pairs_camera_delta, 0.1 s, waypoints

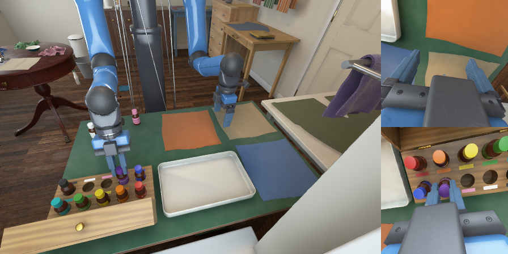R -222 135 548, 5 92 38, -97 14 -20, 21. L 132 -46 740, -3 74 67, -25 -66 71, 94. Base. Camera 569, 3 -74 -67

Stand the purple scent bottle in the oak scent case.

R: position x=+0 y=+4 z=+3 rotation rx=+0.2 ry=+0.1 rz=+0.1 grip=-21 | L: position x=+0 y=-1 z=+0 rotation rx=+0.0 ry=-0.2 rz=-0.2 | base forward=+0 left=+0 turn_left=+0.0
